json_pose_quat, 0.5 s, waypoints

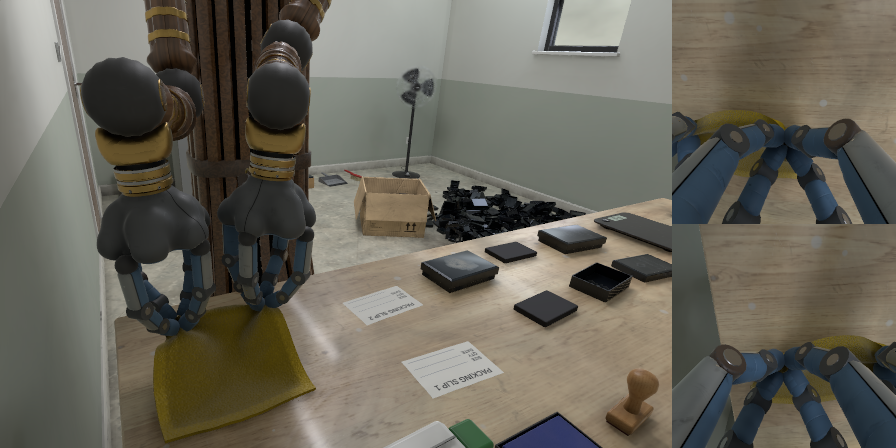R 640 -337 962, 4 8 -100, 70 71 9, 5, tips 0 -12 178, 13 0 179, -1 12 179, -15 1 178. L 640 -220 963, 4 -12 -99, -71 69 -11, 1, tips 0 13 177, 12 0 179, 0 -8 179, -15 1 177. Camera 1145 -380 1297, -81 45 -38, 47 88 4
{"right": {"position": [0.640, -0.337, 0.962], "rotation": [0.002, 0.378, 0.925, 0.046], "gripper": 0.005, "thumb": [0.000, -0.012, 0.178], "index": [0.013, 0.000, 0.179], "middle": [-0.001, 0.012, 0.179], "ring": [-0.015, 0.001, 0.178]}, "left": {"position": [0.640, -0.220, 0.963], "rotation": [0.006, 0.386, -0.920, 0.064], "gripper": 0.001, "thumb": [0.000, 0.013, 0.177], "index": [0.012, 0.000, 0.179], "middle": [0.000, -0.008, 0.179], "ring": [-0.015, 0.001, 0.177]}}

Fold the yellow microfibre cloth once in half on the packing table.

{"right": {"position": [0.573, -0.324, 1.027], "rotation": [0.049, 0.380, 0.921, 0.068], "gripper": 0.000, "thumb": [0.000, 0.013, 0.161], "index": [-0.025, 0.000, 0.150], "middle": [0.000, -0.025, 0.150], "ring": [0.019, 0.000, 0.153]}, "left": {"position": [0.575, -0.203, 1.028], "rotation": [-0.045, 0.387, -0.917, 0.084], "gripper": 0.000, "thumb": [0.000, -0.010, 0.162], "index": [-0.027, 0.000, 0.150], "middle": [0.000, 0.028, 0.149], "ring": [0.017, 0.000, 0.154]}}
